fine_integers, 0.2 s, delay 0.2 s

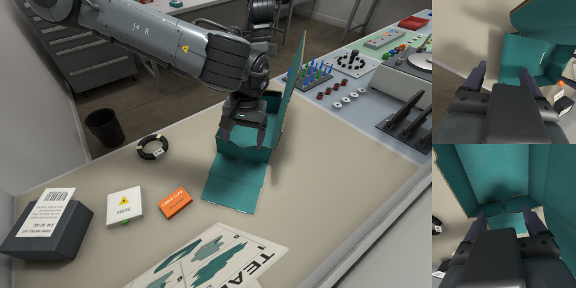R 352 -117 88, 1 1 -100, 79 61 1, 80. L 186 98 105, 34 -17 -92, 55 -76 34, 76. Camera 634 -366 496, -57 33 -75, 55 83 -5
35163,-11661,8756,13843,28143,142,7983,18557,9756,10528,26869,9145,4005,7624

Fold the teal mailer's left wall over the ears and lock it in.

34888,-11641,8054,13859,28180,-41,7182,21315,6233,7593,27725,9415,6140,5326
